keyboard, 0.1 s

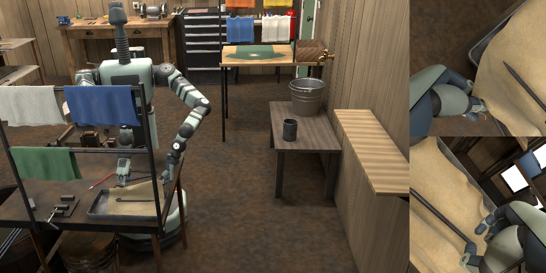R -388 929 1302, 0 100 0, -14 1 -99, 7, tips 15 25 91, 15 53 92, 6 36 62, -8 34 55. L -266 947 1330, -89 41 -21, -44 -88 19, 0, tips 12 -39 105, 19 -44 106, 3 -38 104, -11 -38 102. Base. Camera 1724, -2 47 88, 100 4 0

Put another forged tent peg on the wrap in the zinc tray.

R> a3 f3 w14 e2 x1
